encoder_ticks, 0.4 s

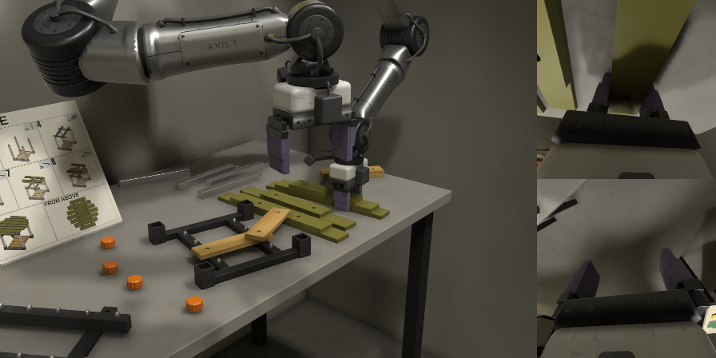R joints 51 35 -66 105 60 -97 62, 476 -152 1050, 0 0 -100, 0 100 0, 94. L joints -20 44 -59 107 2 -60 89, 64 233 753, 1 0 -100, -37 93 0, 42. Torso joints 535. Base. Camera 1157 -610 1317, -81 47 -35, 50 87 -1
2627,2445,1295,3247,2725,945,2751,94,1822,2550,1375,3267,2075,1370,3062,42,535,0,0,2048

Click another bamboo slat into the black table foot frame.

2627,2445,1295,3247,2725,945,2751,94,1818,2566,1374,3311,2076,1342,3053,32,535,0,0,2048
